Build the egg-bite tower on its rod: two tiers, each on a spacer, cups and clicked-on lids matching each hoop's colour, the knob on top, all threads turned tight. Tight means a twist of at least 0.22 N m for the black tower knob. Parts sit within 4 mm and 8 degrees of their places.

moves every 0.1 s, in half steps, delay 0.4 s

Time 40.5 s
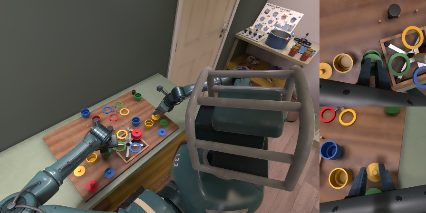C545 R512699435455587521541500591026e607624431 L455693368491594533596500527011e430630283

R500508500500500500477 L501532498496500499500
L502536494
L500544493494500498500
L500544493
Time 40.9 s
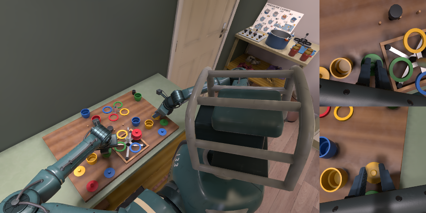C545 R512705435455587521541500591023e605626431 L454696370491594533596500527011e430632284

L501538496
L501506496497500498500e499492502
R498500503 L500466497498500499500
R499484502 L500434500500500500500
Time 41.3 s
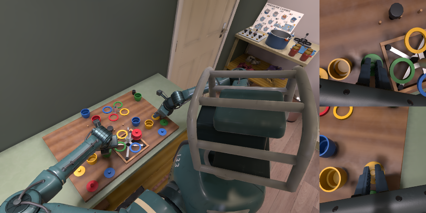C545 R512705435454586521541500591011e605627431 L455697370490594533596500527011e430632284

R498468499500498500500e507482497 L505420503
R497456488500488500500e508476496 L524432507
R494454478500478500500 L547448514
R493458468500472500500 L562472520
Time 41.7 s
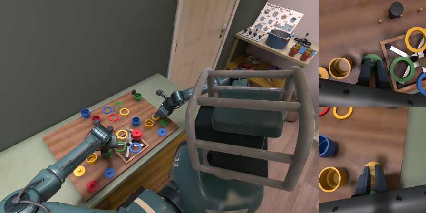C545 R512705435455587520541500591010e606627431 L455695369491594532596500527011e430630284

R492466463500466500500 L564494521
R489476457502464501500 L546506515
R487484453502464501500 L526510509501500498500
R488494452500466500500 L510506503
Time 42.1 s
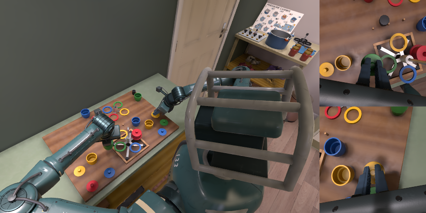C545 R511697433453587517533500594010e607623430 L459681371491594533596500527011e431623286

R490502456500470500500 L504502501
R493508468500478500500
R497508480500486500500e489494502
R497504490
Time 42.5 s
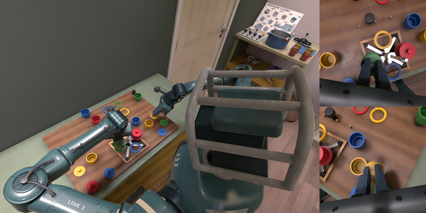C545 R509691424450587504508499600010e608621430 L470681374491594533596500527011e433623295

hold
hold
hold
L500514500
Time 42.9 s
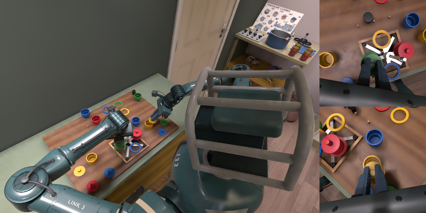C545 R507692416450587496490499600010e605620431 L470681375491594533596500527011e433623295

L499526502
L499532502
L500530500
L500528500
